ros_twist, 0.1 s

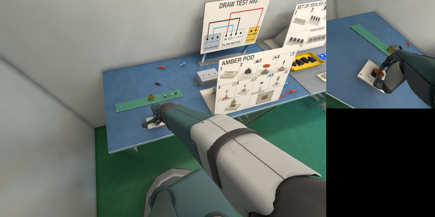R 54 492 32, -13 -10 -99, 20 97 -13, 5, tips 18 32 107, 18 59 108, 7 44 66. Base. Head 64 60. Camera -31 233 625, 22 44 -87, 90 -44 0

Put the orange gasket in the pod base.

twist: {linear: {x: 0.000, y: 0.000, z: 0.000}, angular: {x: 0.00, y: 0.00, z: 0.00}}
gripper: {position: 0.001}
thumb: {thumb_x: 0.000, thumb_y: 0.000, thumb_z: 0.000}
index: {index_x: 0.000, index_y: 0.000, index_z: 0.000}
middle: {middle_x: 0.000, middle_y: 0.000, middle_z: 0.000}
cmd_vel: {linear: {x: 0.000, y: 0.000}, angular: {z: 0.00}}
head: {pan: 0.00, tilt: 0.00}
